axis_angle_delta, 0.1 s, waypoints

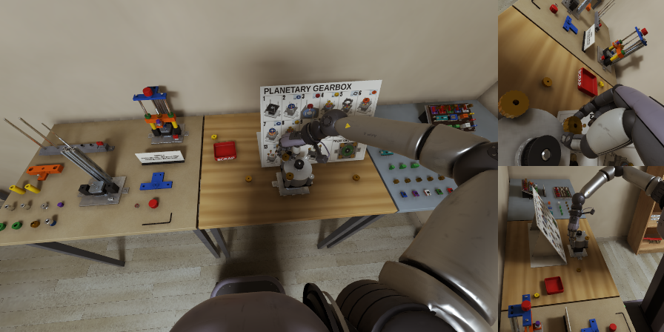R 510 -158 125, 0 0 -100, 40 92 0, 10, tips 13 23 104, 13 56 105, 6 36 60, -8 34 53. Base. Camera 121 -7 669, 55 -4 -83, -7 -100 0

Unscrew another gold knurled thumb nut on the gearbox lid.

position: 0.0 0.0 0.1; rotation: -0.02 0.00 1.00 37.6; gripper: 0.0; thumb: 0.1 1.1 -0.2; index: 0.1 -0.9 -0.2; middle: 0.0 0.0 -0.3; ring: 0.0 0.0 -0.3
base: 0.0 0.0 0.0
